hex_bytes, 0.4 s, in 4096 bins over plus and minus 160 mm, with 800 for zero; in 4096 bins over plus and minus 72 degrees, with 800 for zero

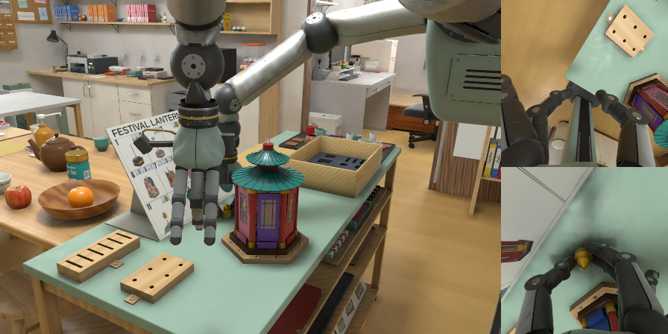R -57 490 1025, 1 100 0, 96 -1 27, 21, tips 0 -21 144, 23 10 146, 0 18 146, -23 99 132. L -76 289 593, 0 100 -1, -1 1 100, 33, tips 0 26 144, 23 -103 129, 0 -24 147, -23 -103 129. Base. Camera 1310, 0 33 94, 100 -1 0

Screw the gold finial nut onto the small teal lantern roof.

7FE80876A800800800F4E8008307EA8007D07F38007C77EE8007AB83D800800800800800800BC6800800800800800800800800800800800800800800800
